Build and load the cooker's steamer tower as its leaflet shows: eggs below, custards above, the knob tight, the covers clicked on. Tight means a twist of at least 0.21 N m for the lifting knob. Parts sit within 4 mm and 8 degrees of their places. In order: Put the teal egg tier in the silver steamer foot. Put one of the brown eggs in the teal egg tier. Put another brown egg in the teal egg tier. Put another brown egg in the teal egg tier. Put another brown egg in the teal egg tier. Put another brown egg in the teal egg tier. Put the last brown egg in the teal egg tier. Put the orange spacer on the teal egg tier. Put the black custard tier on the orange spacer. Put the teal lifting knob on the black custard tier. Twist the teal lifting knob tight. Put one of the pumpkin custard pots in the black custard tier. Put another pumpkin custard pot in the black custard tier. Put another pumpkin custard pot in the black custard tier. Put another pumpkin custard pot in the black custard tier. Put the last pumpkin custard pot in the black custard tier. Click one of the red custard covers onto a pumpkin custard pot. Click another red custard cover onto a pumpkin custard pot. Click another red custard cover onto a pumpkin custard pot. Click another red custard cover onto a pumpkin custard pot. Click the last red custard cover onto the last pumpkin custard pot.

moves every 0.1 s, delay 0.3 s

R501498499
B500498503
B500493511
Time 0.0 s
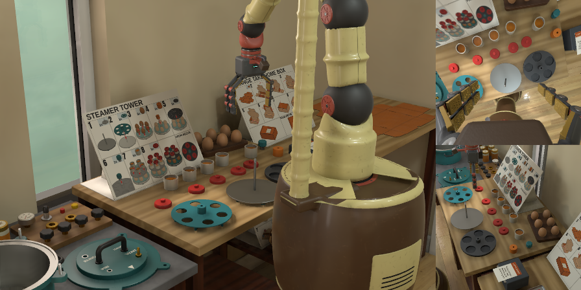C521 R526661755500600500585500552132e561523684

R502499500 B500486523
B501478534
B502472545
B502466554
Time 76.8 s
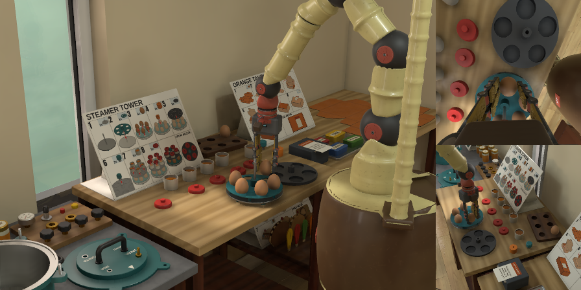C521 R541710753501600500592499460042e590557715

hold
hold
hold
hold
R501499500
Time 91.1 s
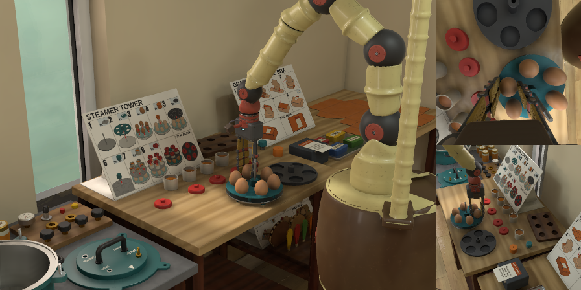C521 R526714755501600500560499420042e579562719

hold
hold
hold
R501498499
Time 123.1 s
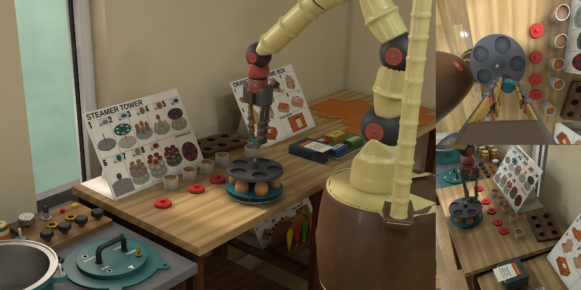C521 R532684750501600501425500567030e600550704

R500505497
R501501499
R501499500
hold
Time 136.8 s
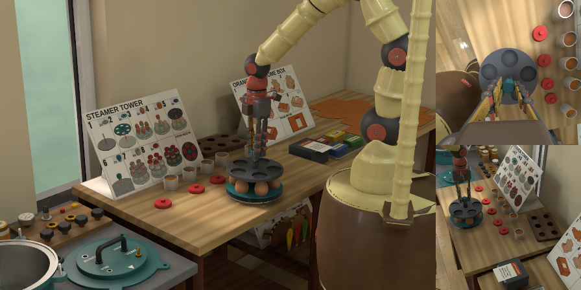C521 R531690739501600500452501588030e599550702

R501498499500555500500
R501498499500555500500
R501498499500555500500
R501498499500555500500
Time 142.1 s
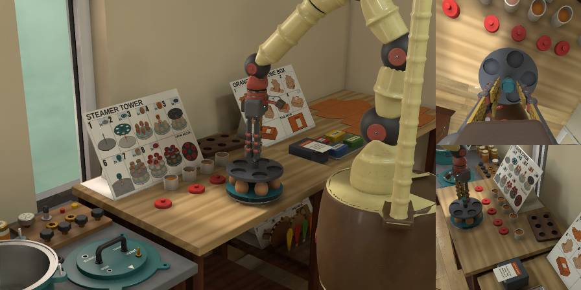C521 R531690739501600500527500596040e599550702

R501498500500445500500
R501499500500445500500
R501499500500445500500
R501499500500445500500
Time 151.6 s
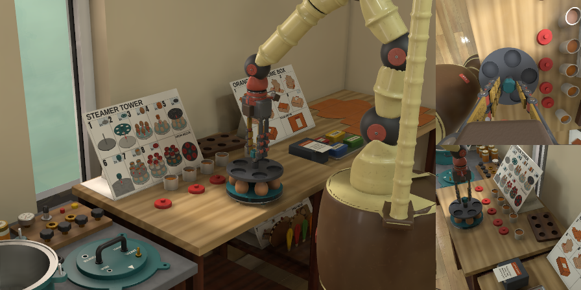C521 R531690739501600500427501568040e598550702

R501499500500445500500
R501498500500445501500
R501498500500446501500
R502498500500454500500
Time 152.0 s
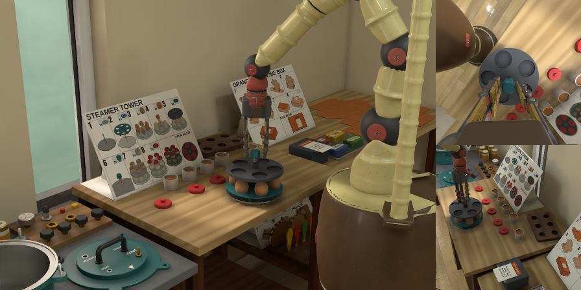C521 R531690739501600500400501492040e598550702

R501499500500475500500
R500499500500492500500
hold
R501498500500501500485
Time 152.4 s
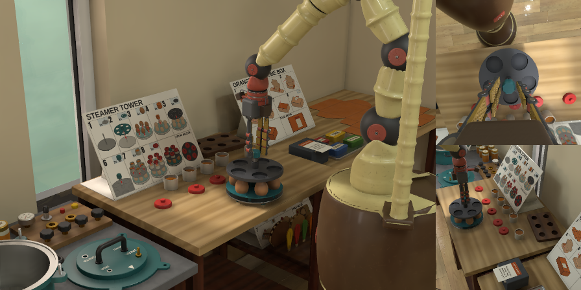C521 R531690739500600500431500427040e599550702

hold
hold
hold
hold
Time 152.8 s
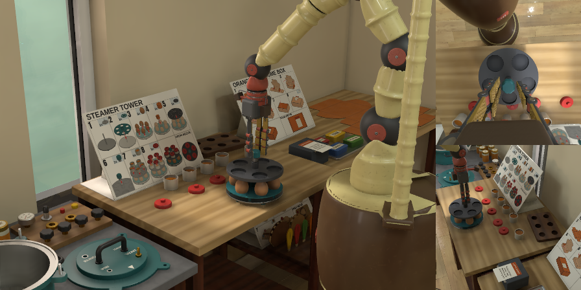C521 R531690739500600500432500427040e599550702

hold
hold
R502499500500500500494
R502499500500508500500
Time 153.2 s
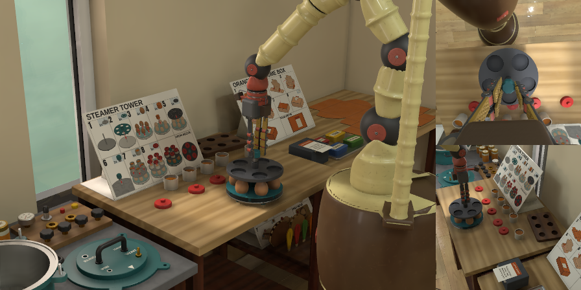C521 R531690739500600500431500427030e599550702

R502499500500529500500
R502499500500547500500
R502499500500554500500
R502499500500550500500
R502499500500536500500
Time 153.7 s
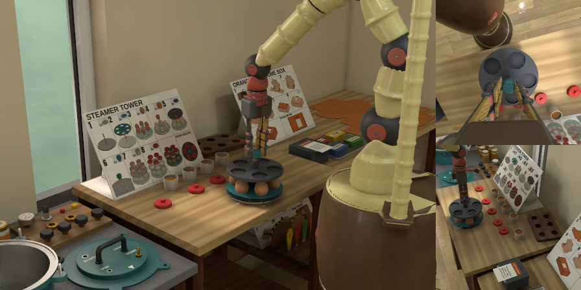C521 R531690739500600500409500458030e599550702

R502499500500524500500
R502499500500519500500
R502499500500518500500
R502499500500518500500
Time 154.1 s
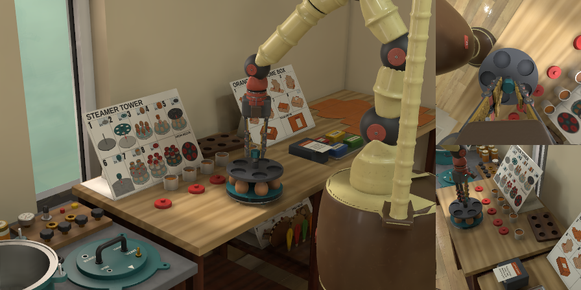C521 R531690739501600500401501510030e599550702

R502499500500524500500
R502499500500539500500
R502499500500550500500
R502499500500554500500
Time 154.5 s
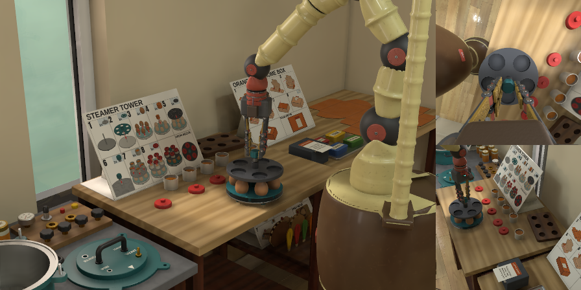C521 R531690739501600500410501543030e598550702

R502499500500555500500
R502499499500556500500
R502499499500556500500
R502499499500556500500
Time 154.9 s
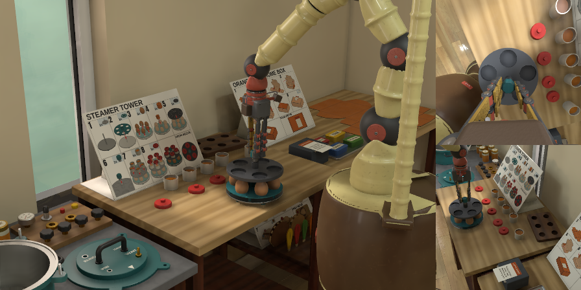C521 R530690739501600500466501594030e598550703

R502499499500555500500
R502499499500555500500
R502499499500556500500
R502499499500556500500
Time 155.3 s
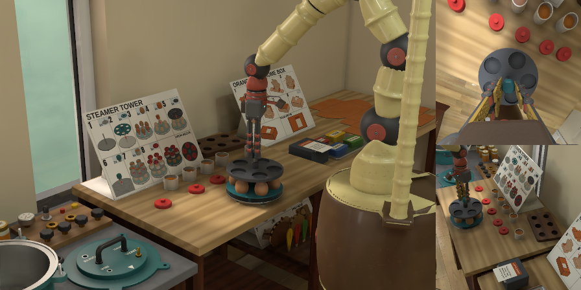C521 R531690739501600499537500593030e598550703

R502499499500555500500
R502499499500555500500
R502499499500556500500
R501499499500556500500
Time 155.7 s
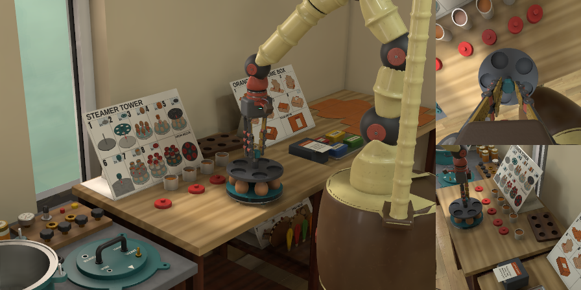C521 R531690739500600499594500535030e598550703

R501499499500555500500
R501499499500555500500
R501499499500555500500
R501499499500555500500
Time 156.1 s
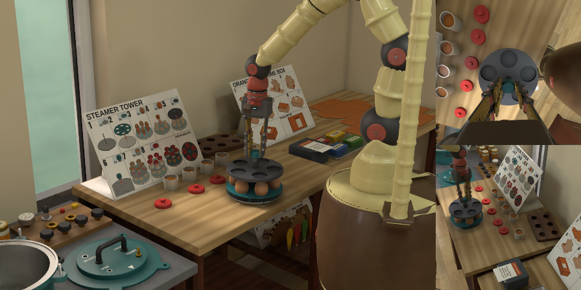C521 R531690739500600499589500455030e599550702

R501499499500555500500
R501499500500555500500
R501499500500547500500
R501499500500526500500
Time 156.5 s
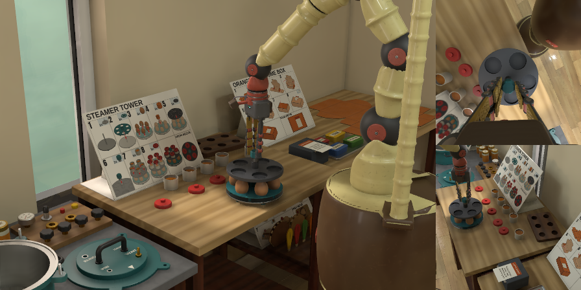C521 R531690739500600500517500401030e599550702

hold
hold
R501499500500500500510
hold
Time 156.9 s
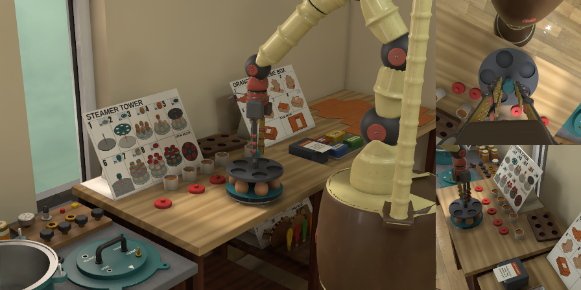C521 R531690739500600500474500403030e599550702

hold
hold
hold
hold
R501498500500498500500
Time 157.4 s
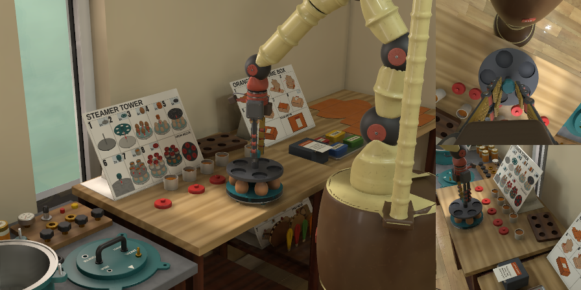C521 R531691739500600500474500404035e599550702

R501498500500482500500
R501499500500462500500
R501499500500452500500
R502499500500449500500
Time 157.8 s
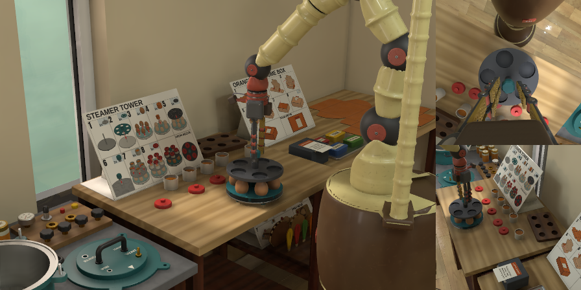C521 R531690739500600500484500401040e599550702

R502498500500449500500
R501498500500449500500
R501498500500449500500
R501499500500448500500
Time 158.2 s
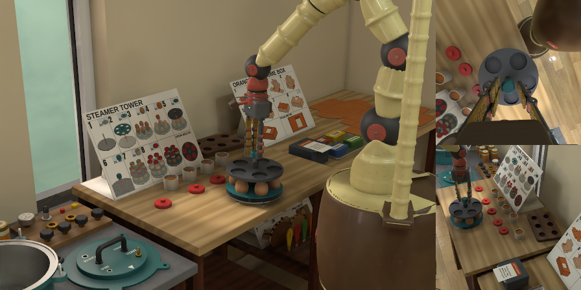C521 R531691739500600500556500417040e599550702

R501499500499448500500
R501499500499449500500
R501499500500449500500
R501499500500449500500
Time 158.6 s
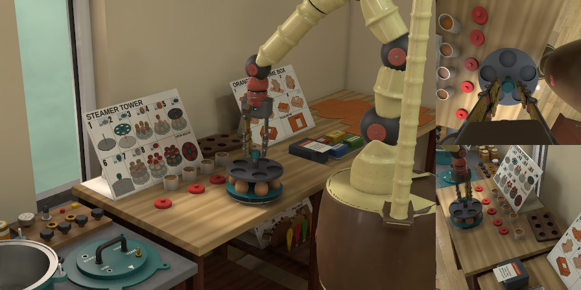C521 R531691739500600499598500480040e598550702

R501498500500449500500
R501498500500449500500
R501499500500448501500
R501499500500448501500
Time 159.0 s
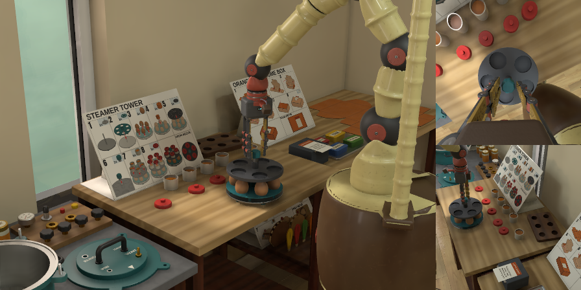C521 R531691739501600499589500545040e598550703

R502499500500449500500
R502498500500449500500
R501498500500449500500
R501499500501449500500
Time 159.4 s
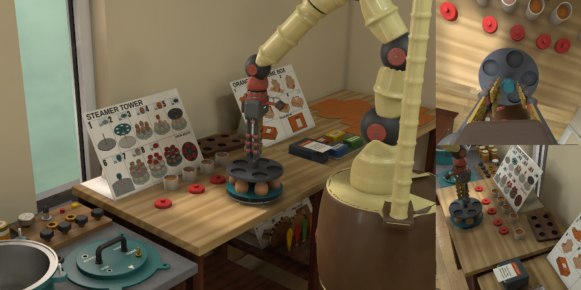C521 R531691739500600499532501595040e598550703

R501499500500449500500
R501499500500450500500
R501498501500466501500
R501499500500486500500
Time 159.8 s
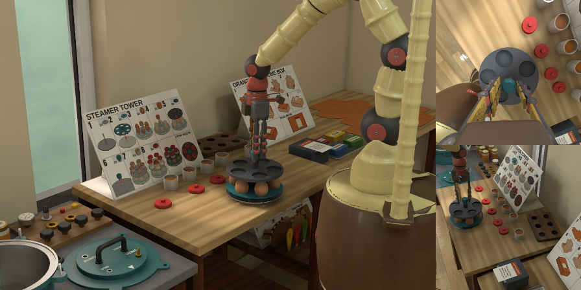C521 R531691739501600500457501590040e598550702

hold
R501499500500500500479
R501498500
hold
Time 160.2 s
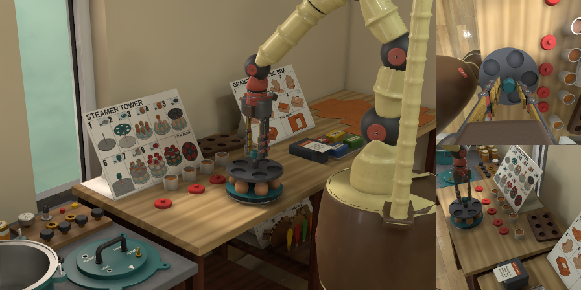C521 R531691739501600500425501566040e598550703

hold
hold
hold
R502499499
hold
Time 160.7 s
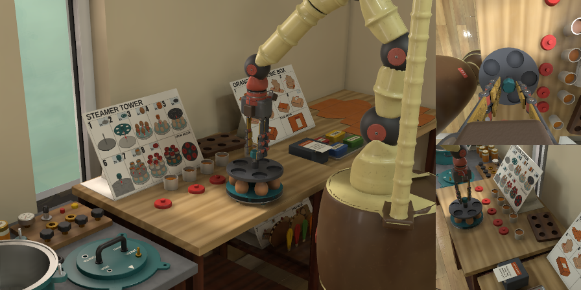C521 R531690739501600500425501566032e598550703

R502499499500502500500
R502499499500519500500
R502499499500541500500
R502499499500552500500
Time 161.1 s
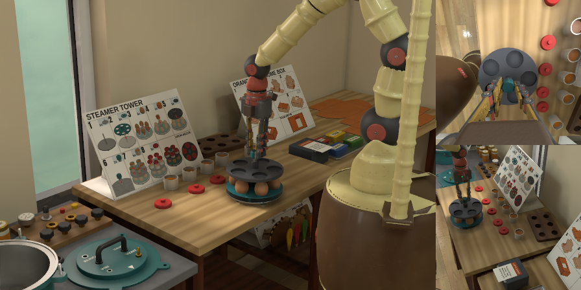C521 R531690739501600500425501566030e598550703

R502499499500555500500
R502499499500556500500
R502499499500556500500
R502499499500556500500
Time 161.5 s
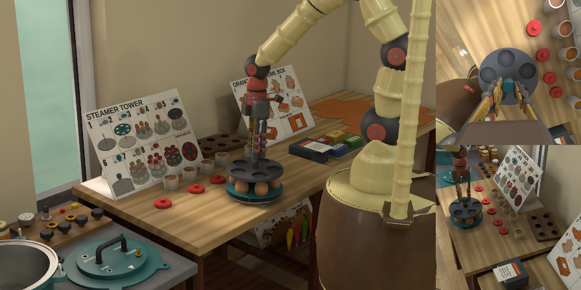C521 R531690739501600499475501597030e598550703

R501499499500556500500
R501499499500556500500
R501499499500555500500
R501499499500555500500
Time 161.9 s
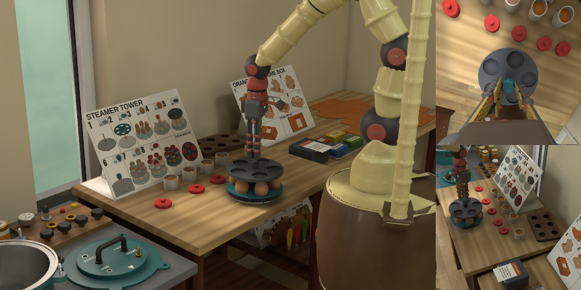C521 R531690739500600499546500589030e598550703

R501499499500555500500
R501499500500555500500
R501499500500555500500
R501499500500555500500
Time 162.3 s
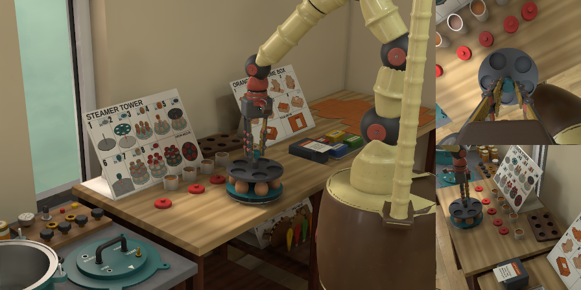C521 R531690739500600499596500526030e598550703

R501499500500554500500
R502499500500546500500
R502499500500536500500
R502499500500530500500
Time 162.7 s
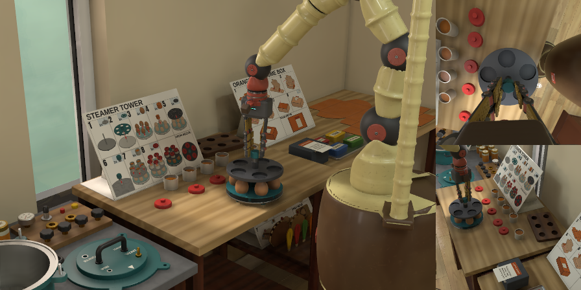C521 R531691739500600500579500439030e598550702

R502499500500527500500
R502499500500519500500
hold
hold
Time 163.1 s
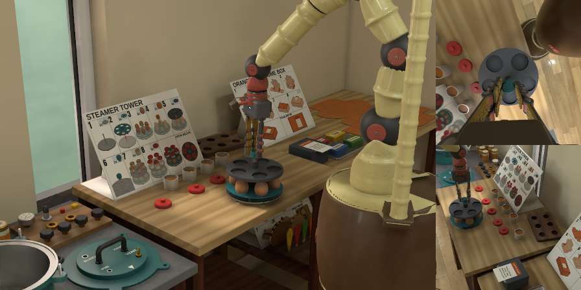C521 R531691739500600500542500409030e599550702

R502499500500501500510
hold
hold
hold
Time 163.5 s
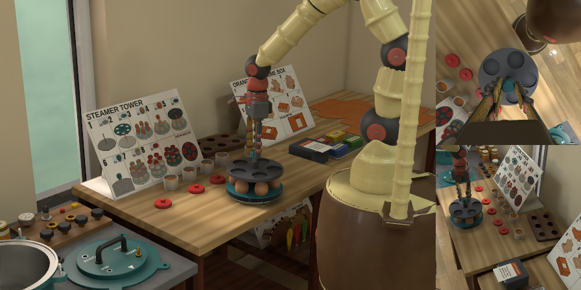C521 R531691739500600500526500404030e599550702

hold
hold
R500498500
R501493500
